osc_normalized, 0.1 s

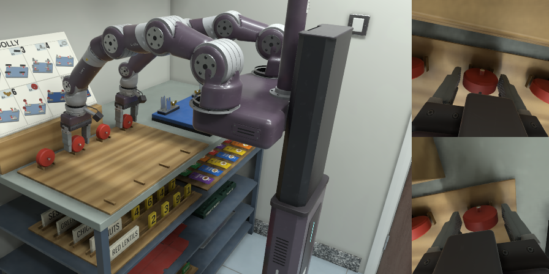R 615 -83 42, 11 0 -99, 0 -100 0, 77. L 613 177 41, 10 0 -99, 1 -100 0, 71. Base. Camera -365 983 634, 45 -79 -42, -86 -51 5

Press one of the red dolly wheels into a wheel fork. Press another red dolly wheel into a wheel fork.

[0.000, 0.000, 0.000, 0.000, 0.000, 0.000, -0.10, 0.000, 0.000, 0.000, 0.000, 0.000, 0.000, -0.12, 0.000, 0.000, 0.000]
